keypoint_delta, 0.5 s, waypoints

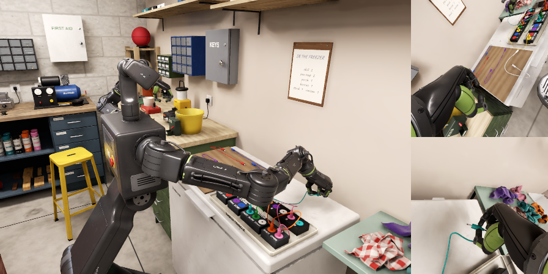R 464 599 935, 5 99 14, 98 -2 -19, 0, tips 17 34 106, 18 56 109, 6 44 66, -9 40 59, -21 40 53. L -229 319 1414, 0 100 -1, -100 0 -1, 12, tips 18 -28 106, 18 -66 108, 7 -44 74, -10 -40 66, -22 -39 59. Base. Camera 686, 0 34 94, 100 0 0

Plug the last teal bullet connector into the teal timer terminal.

R468442484496499423488499430t501508496i502492495m500501497r499502498l500502498 L500500500495500500504500500t500500500i501500500m500500500r500500499l500500499
